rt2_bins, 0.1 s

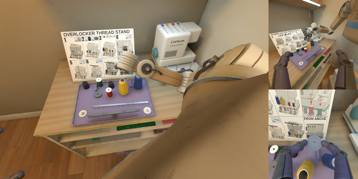R 459 -417 136, 53 -44 -72, -67 -74 -4, 38, tips 0 -24 146, 0 30 146. L 346 112 272, 1 -99 -13, -100 -1 -2, 126, tips 0 75 146, 0 -74 147. Base. Head -48 52. Camera 69 -56 603, 41 -46 -79, -74 -67 0

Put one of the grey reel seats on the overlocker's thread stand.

0 117 113 130 128 129 117 208 128 128 128 128 128 128 128 128 128 128 128 128 0 128 128 128 128 128 128 128 128 128 128 128
